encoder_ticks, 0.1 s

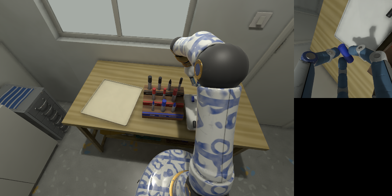R joints -13 28 -3 92 -40 69 -60, 557 -59 245, 6 -62 -78, 5 79 -62, 16, tips 0 -15 146, 18 10 147, -12 6 146. Torso joints 534. Base. Camera 14 161 751, 61 8 -79, 13 -99 0
1899,2372,2019,3090,1594,2838,1367,16,0,-15,146,18,10,147,-12,6,146,534,0,0,2048

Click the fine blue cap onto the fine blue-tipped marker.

1820,2374,2020,3136,1514,2868,1414,1,0,-13,145,12,7,144,-8,5,144,534,0,0,2048
